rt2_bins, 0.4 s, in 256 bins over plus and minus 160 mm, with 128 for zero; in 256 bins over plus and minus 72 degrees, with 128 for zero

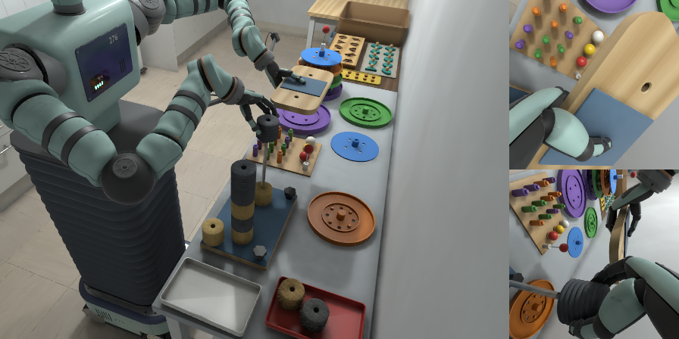R 485 47 284, 62 -17 -76, 26 96 0, 48, tips 12 9 104, 18 70 105, 3 70 105. L 525 259 295, 99 -16 0, 0 0 100, 15, tips 13 -26 104, 18 -53 105, 4 -53 105. Base. Camera 672 -655 787, -21 71 -67, 95 32 4

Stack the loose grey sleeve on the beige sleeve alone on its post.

0 128 128 120 128 128 128 150 128 128 128 128 128 128 128 128 128 128 128 128 128 128 128 255 128 128 128 128 128 128 128 128 128 128 128 128
